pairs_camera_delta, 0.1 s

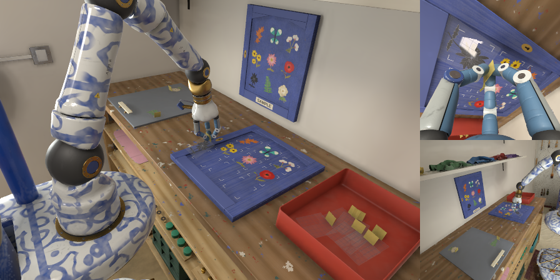R -3 -14 962, 14 76 63, 80 -46 38, 0, tips 0 -10 146, 7 4 147, -5 3 147. Base. Camera 593, 3 -85 -53

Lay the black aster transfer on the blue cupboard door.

position x=+5 y=+5 z=+3 thumb thumb_x=+0 thumb_y=+5 thumb_z=-2 index index_x=-8 index_y=-4 index_z=-4 middle middle_x=+7 middle_y=-4 middle_z=-5
